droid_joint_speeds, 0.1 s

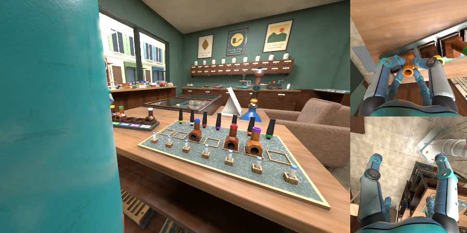R joints 89 83 -52 121 118 -105 -26, 341 -299 1128, 0 0 -100, 0 100 0, 126, tips 0 -73 123, 72 0 123, 0 72 123, -72 0 123. L joints 70 124 -114 71 -51 64 -78, 124 794 936, 0 -1 -100, 91 -41 0, 25, tips 0 19 123, 19 0 123, 0 -19 123, -19 0 123. Torso joints 426. Base. Head 58 16. Camera 126 80 1065, 50 82 -28, 85 -53 0

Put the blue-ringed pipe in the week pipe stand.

[0.00, 0.01, 0.00, 0.00, 0.00, 0.00, 0.00, 0.00, 0.000, 0.000, 0.000, 0.000, 0.000, 0.000, 0.000, 0.000, 0.000, 0.000, 0.000, 0.000, -0.03, 0.09, 0.23, -0.02, -0.11, 0.21, 0.03, 0.79, 0.000, 0.000, 0.000, 0.000, 0.000, 0.000, 0.000, 0.000, 0.000, 0.000, 0.000, 0.000, 0.000, 0.000, 0.000, 0.00, 0.00, 0.00]
